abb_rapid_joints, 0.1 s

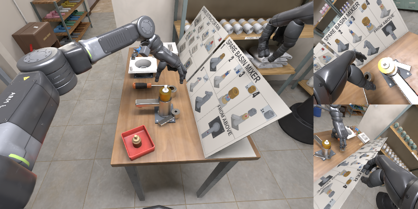R joints 106 48 -75 94 90 -80 19, 522 -192 333, 0 0 -100, 87 49 0, 10, tips 15 34 124, 24 60 125, 6 59 125, -10 41 66, -22 39 59. L joints 90 25 -84 60 113 -68 -49, 587 85 150, -1 1 -100, -19 98 1, 89, tips 15 5 125, 23 -98 126, 6 -99 126, -10 -41 65, -22 -40 59. Torso joints 306. Base. Head 13 46. Camera 86 18 547, 65 16 -74, 23 -97 -1
T_ROB_R: MoveAbsJ [106.1,47.7,-75.2,93.6,89.7,-79.6,19.1], vmax, fine, tool0;
T_ROB_R: g_MoveTo 10.4;
T_ROB_R: Set_thumb [14.8,34.2,124.5];
T_ROB_R: Set_index [23.9,59.9,125.5];
T_ROB_R: Set_middle [6.4,59.4,125.1];
T_ROB_R: Set_ring [-10.2,40.6,66.3];
T_ROB_R: Set_little [-21.7,39.4,59.3];
T_ROB_L: MoveAbsJ [90.0,25.2,-84.2,60.3,112.8,-68.3,-48.7], vmax, fine, tool0;
T_ROB_L: g_MoveTo 88.5;
T_ROB_L: Set_thumb [15.2,5.1,124.8];
T_ROB_L: Set_index [23.4,-98.4,125.6];
T_ROB_L: Set_middle [6.3,-98.5,125.5];
T_ROB_L: Set_ring [-9.8,-40.8,64.9];
T_ROB_L: Set_little [-22.0,-39.8,58.8];
Set_torso [305.7];
Set_base [0.0,0.0,0.0];
Set_head [13.2,45.9];

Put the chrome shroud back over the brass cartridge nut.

T_ROB_R: g_MoveTo 10.1;
T_ROB_R: Set_thumb [14.9,34.6,124.6];
T_ROB_R: Set_index [23.4,59.0,124.8];
T_ROB_R: Set_middle [6.2,59.6,125.5];
T_ROB_R: Set_ring [-10.2,40.6,66.5];
T_ROB_R: Set_little [-21.2,39.5,58.9];
T_ROB_L: MoveAbsJ [90.4,27.6,-89.6,67.5,101.2,-54.1,-20.7], vmax, fine, tool0;
T_ROB_L: g_MoveTo 88.3;
T_ROB_L: Set_thumb [15.2,4.7,124.8];
T_ROB_L: Set_index [23.5,-98.9,125.6];
T_ROB_L: Set_middle [5.9,-98.8,125.5];
T_ROB_L: Set_ring [-9.8,-39.8,65.6];
T_ROB_L: Set_little [-20.8,-39.7,59.1];
